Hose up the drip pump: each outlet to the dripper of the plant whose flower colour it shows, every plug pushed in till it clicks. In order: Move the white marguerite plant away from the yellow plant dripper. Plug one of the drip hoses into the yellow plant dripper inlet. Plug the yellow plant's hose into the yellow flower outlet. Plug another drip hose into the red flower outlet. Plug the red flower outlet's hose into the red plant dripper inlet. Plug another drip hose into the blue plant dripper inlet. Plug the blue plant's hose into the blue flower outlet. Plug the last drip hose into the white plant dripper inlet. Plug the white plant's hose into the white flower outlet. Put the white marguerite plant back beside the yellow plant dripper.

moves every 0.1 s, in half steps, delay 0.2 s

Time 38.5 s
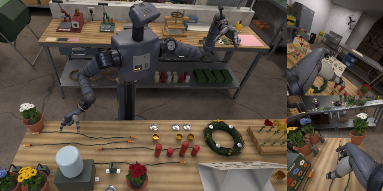C545 R405747413499572431400501501049t515504624i515593626m506543574r490540566l479539560e403728521 L623629493455540420419520556096t515512623i521394624m504394625r487393622l472396602e626694565

R522518472506498500500t501511484i501487482e500520456
R526522466506498500500t501510487i501489485e500520450
R528526462508498500500t501513493i501490491
R532528460508496500500t500509498i500493498
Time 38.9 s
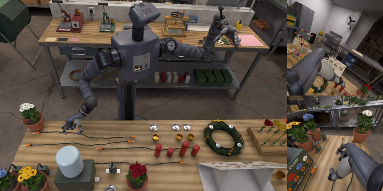C545 R410751408500575434400500500030t517515609i516578610m506543574r490540566l479539560e404732512 L623629493455540420419520556096t515512623i521394624m504394625r487393622l472396602e626694565

R536530456510496500500t500508498i501492497m500500499r500500498l500500498
R538530454510496502500t500500499i500496500m501500500r500499500l500500499e514524434
R536528454510496500500t500499500i500497500r500500501e514520436
R534530456510496500500m500500501r500500501l500500501e520516442
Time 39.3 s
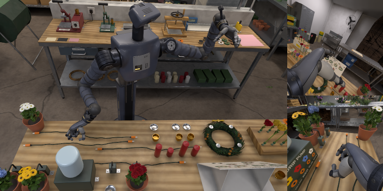C545 R417757398501579439400500498016t517525605i517569606m506543574r490540565l478539559e407738499 L623629493455540420419520556096t515512623i521394624m504394625r487393622l472396602e626694565

R532528458508496500500t500503500i500496499m499500500e522514448
R530526462508498500500t501513496i502487495m500500497r500500497l501500498e522512452
R528522466508498500500t501501500i500501500m500501500r500500499l501500500
R528520468506496500500t500498501m500500501r500500501
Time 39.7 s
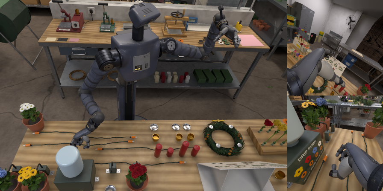C545 R424764390502583444400500495012t517527605i518565606m506543573r490540566l478539559e412741487 L623629493455540420419520556096t515512623i521394624m504394625r487393622l472396602e626694565

R524520472506496500500r500500501
R520518474506498500500r500500501
R518516476
R516514480504498500500
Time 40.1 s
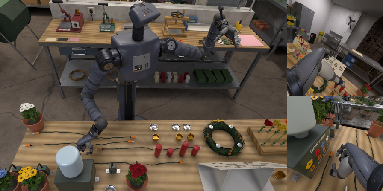C545 R430768382503586449400500493016t517526606i517569607m506543574r490540566l479539559e416743480 L623629493455540420419520556096t515512623i521394624m504394625r487393622l472396602e626694565

R514512484504498500500
R512508486
R510506490502500500500e504500484
R506506494
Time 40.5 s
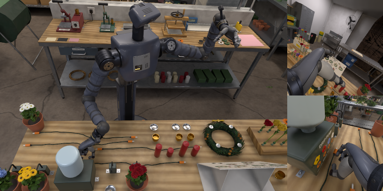C545 R433771379503587451400500493016t517525606i517569607m506543574r490540566l479539559e420744476 L623629493455540420419520556096t515512623i521394624m504394625r487393622l472396602e626694565

R502502496
hold
hold
hold
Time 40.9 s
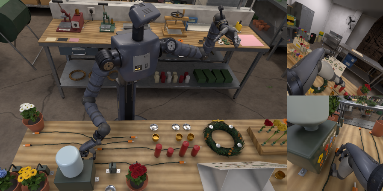C545 R434771378503587451400500493016t517525606i517569607m506543574r490540566l479539559e420743474 L623629493455540420419520556096t515512623i521394624m504394625r487393622l472396602e626694565

hold
R500510494
R500522486502500500500
R502530482
R502534480
R502532482
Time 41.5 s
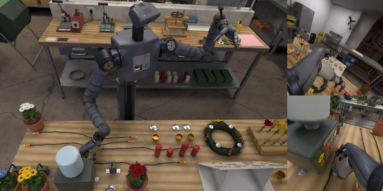C545 R434775376503588452400500493016t517525606i517569607m506543574r490540566l479539559e421744472 L623629493455540420419520556096t515512623i521394624m504394625r487393622l472396602e626694565

R500528486
R500522492
R500514494
R500510498
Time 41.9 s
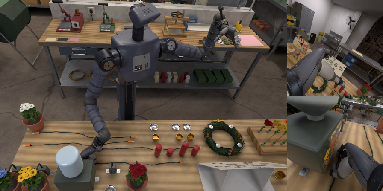C545 R434781373503588452400500493016t517525606i517569607m506543574r490540566l479539559e423744471 L623629493455540420419519556096t515512623i521394624m504394625r487393622l472396602e626694565

hold
hold
R500502500t500499502i500499501
R500498502
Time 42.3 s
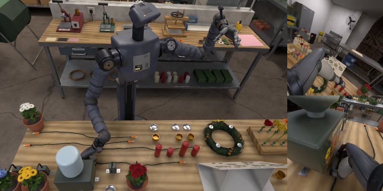C545 R434781373504587452400500492015t517526605i517569607m506543574r490540566l479539559e424744471 L623629494455540420419520556096t515512623i521394624m504394625r487393622l472396602e626694565

R500498506
R498498514t500498501
R498500522e486498516
R498500528t500499500
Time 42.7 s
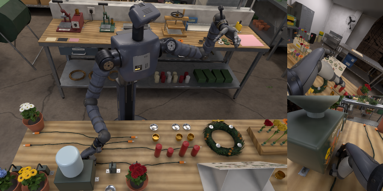C545 R434781374504588452400500493016t517525607i517568608m506543574r490540566l479539559e423745472 L623629493455540420419519556096t515512623i521394624m504394625r487393622l472396602e626694565

R498500534
R498500538t500501499
R498500538
R498500538
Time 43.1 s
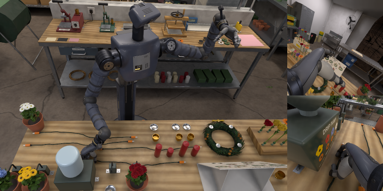C545 R434781381503588452400500493016t518524607i517568608m506543574r490540566l479539559e420744478 L623629493455540420419519556096t515512623i521394624m504394625r487393622l472396602e626694565

R498500534
R498500530
R500500524
R500500522e490496516
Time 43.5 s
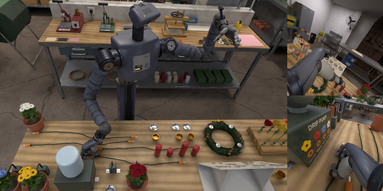C545 R433781389503588452400500493016t518525606i517568608m506543574r490540566l479539559e419744484 L623629493455540420419520556096t515512623i521394624m504394625r487393622l472396602e626694565

R500500518
R498500514
R500490504i500501500
R500480496
